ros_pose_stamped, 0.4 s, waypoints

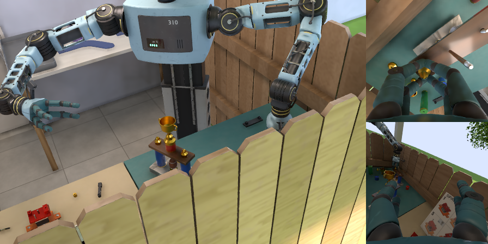R 541 -226 389, 16 98 -7, 93 -12 35, 112, tips 19 -66 131, 19 66 131, -19 66 131, -19 -66 131. L 316 428 158, 0 0 -100, 5 -100 0, 0, tips 19 0 128, 19 -8 129, -19 -5 130, -19 5 130. Base. Camera 1304 374 1035, -75 -22 -62, -22 97 -8
right_pose: {position: {x: 0.5409, y: -0.2258, z: 0.3889}, orientation: {x: -0.464, y: -0.566, z: -0.589, w: 0.343}}
right_gripper: {position: 0.1117}
right_thumb: {thumb_x: 0.0186, thumb_y: -0.0658, thumb_z: 0.1312}
right_index: {index_x: 0.0186, index_y: 0.0657, index_z: 0.1312}
right_middle: {middle_x: -0.0186, middle_y: 0.0657, middle_z: 0.1312}
right_ring: {ring_x: -0.0186, ring_y: -0.0657, ring_z: 0.1312}
left_pose: {position: {x: 0.3163, y: 0.4278, z: 0.1577}, orientation: {x: -1.000, y: -0.024, z: 0.000, w: 0.000}}
left_gripper: {position: 0.0000}
left_thumb: {thumb_x: 0.0185, thumb_y: 0.0001, thumb_z: 0.1276}
left_index: {index_x: 0.0186, index_y: -0.0082, index_z: 0.1292}
left_middle: {middle_x: -0.0186, middle_y: -0.0045, middle_z: 0.1297}
left_ring: {ring_x: -0.0186, ring_y: 0.0049, ring_z: 0.1300}
base: {forward: 0.0000, left: 0.0000, turn_left: 0.000}

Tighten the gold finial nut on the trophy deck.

right_pose: {position: {x: 0.5412, y: -0.2258, z: 0.3887}, orientation: {x: -0.464, y: -0.566, z: -0.590, w: 0.342}}
left_pose: {position: {x: 0.3177, y: 0.4276, z: 0.1575}, orientation: {x: -0.887, y: 0.461, z: 0.001, w: 0.000}}
left_thumb: {thumb_x: 0.0186, thumb_y: -0.0239, thumb_z: 0.1096}
left_index: {index_x: 0.0186, index_y: 0.0307, index_z: 0.0963}
left_middle: {middle_x: -0.0186, middle_y: 0.0355, middle_z: 0.0936}
left_ring: {ring_x: -0.0186, ring_y: -0.0351, ring_z: 0.0930}
base: {forward: 0.0000, left: 0.0000, turn_left: -0.001}
